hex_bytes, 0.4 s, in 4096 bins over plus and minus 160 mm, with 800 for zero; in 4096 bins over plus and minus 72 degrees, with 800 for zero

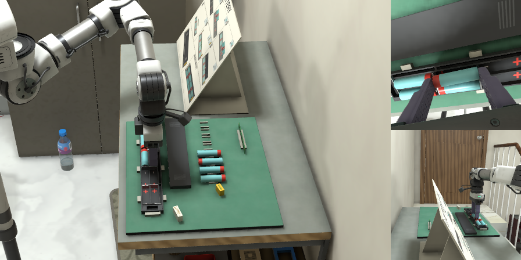R -87 1067 1229, -1 100 9, 9 9 -99, 64. Camera 1115, 2 63 78, 100 -2 0

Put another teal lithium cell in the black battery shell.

8017FE8597DC7FE7FF53B
